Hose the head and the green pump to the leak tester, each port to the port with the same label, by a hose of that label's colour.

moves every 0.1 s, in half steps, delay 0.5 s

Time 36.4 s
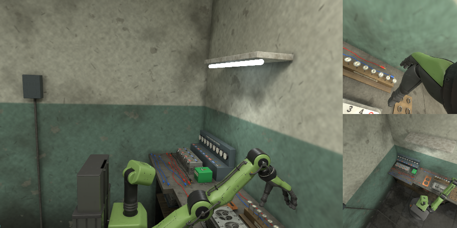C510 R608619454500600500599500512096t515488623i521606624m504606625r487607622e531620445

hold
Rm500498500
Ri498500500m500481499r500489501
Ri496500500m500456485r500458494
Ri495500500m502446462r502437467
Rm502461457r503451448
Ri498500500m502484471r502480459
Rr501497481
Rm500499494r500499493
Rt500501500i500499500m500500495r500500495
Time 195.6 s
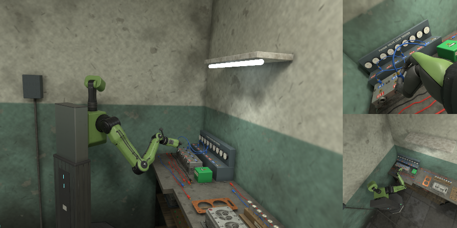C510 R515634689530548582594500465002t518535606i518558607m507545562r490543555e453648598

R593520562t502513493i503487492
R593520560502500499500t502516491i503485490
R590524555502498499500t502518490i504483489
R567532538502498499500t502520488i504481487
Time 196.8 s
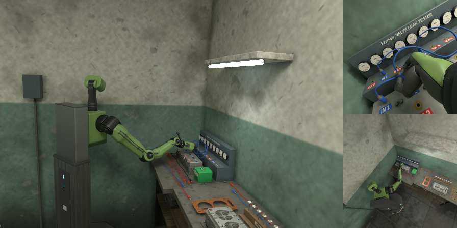C510 R549647712528549583595500467001t518536605i519558607m507545562r490543555e459640631

hold
hold
hold
hold
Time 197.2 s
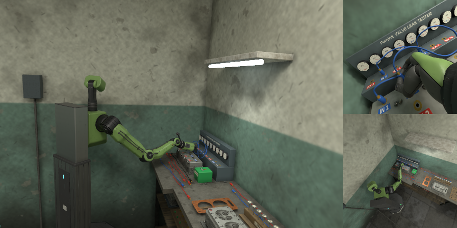C510 R549647712529549583594500467001t517535606i520558608m507545561r490544555e459640630

R503510501499504509500
R507520502498508518500
R506522504498508516500
R503514501
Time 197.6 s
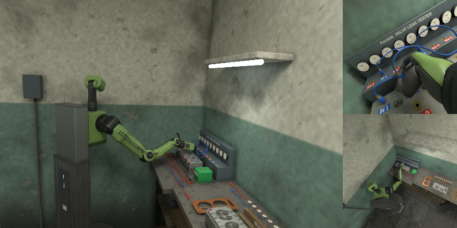C510 R549647712529549583594500467001t517535606i521558608m507545562r490544555e459640630

R500508500
R499506498
hold
hold
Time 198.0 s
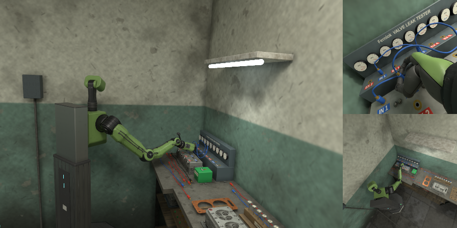C510 R550650712528551581593507464001t517535606i521558608m507545562r490544556e460639633

hold
hold
R498502501t502515492i500485491r500499500
R496504500t503517490i501483489
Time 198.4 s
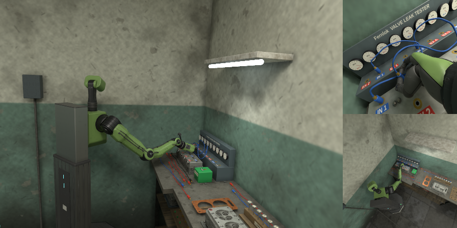C510 R550651712528552581593508463001t517535606i521558608m507545562r490544556e459639633

R493504498500498500500t503519489i501481488
R491504495t504521487i503479486
R491506495t504523485i504477483
R490506497t505525484i505477482
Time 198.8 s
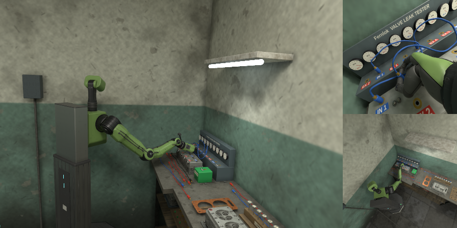C510 R550651712528552581593508463001t517535605i521558608m507545562r490544556e459639633

R492504497
R495504493496500501500i505476482
R499506492493502503500
hold
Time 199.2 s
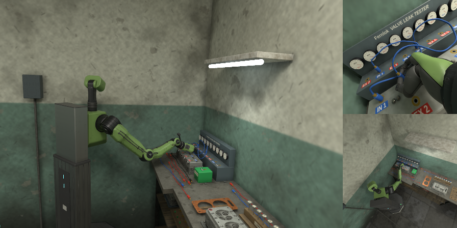C510 R548652711527552581593508464001t517536605i519557608m507545562r490543556e459640632

hold
R499506496
hold
hold
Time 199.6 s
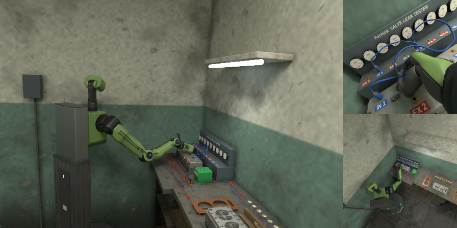C510 R548652711527553580593507464001t516536605i519558608m507545562r490543556e459641632

R499506496498500501500
hold
hold
R497508497488500507500
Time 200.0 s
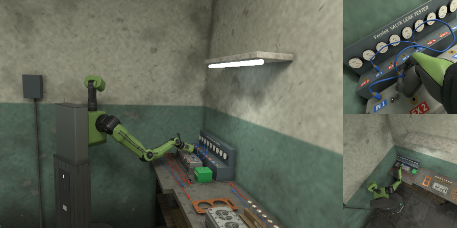C510 R548652711527554580593508463001t517536606i519558609m507545562r490543556e459640632

R497510497478498509500
R497514497480494499500
R498516494488490492500
R498514494496498500500
R499512496501508513500
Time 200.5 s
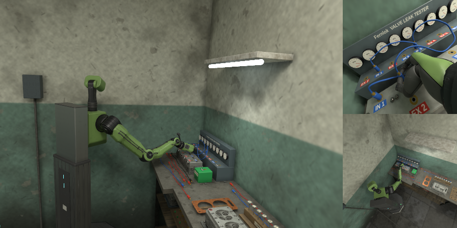C510 R548652711527555579593507463001t517536606i519558609m507545562r490543556e459640632

R497508499502506510500
R497508497497498499500
R496508495496496495500
hold
